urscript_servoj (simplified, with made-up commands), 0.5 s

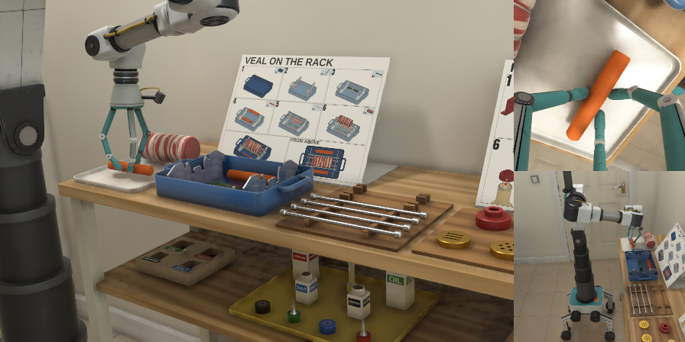R joints 76 -6 -106 88 83 -75 -90, 404 215 831, -12 -1 -99, -99 -10 12, 29, tips 0 -23 199, 16 11 199, -17 11 198. Torso joints 438. Base. Camera -532 -1059 1251, 71 65 -28, 66 -75 -6
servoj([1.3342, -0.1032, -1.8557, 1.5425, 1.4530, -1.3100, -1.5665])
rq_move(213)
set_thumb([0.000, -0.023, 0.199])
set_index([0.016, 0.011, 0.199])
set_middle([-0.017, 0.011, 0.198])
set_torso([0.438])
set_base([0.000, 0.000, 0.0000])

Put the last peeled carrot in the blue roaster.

servoj([1.4460, 0.0753, -1.7777, 1.7589, 1.5578, -1.3812, -1.5545])
rq_move(234)
set_thumb([0.000, -0.019, 0.198])
set_index([0.014, 0.008, 0.198])
set_middle([-0.015, 0.009, 0.198])
set_torso([0.440])
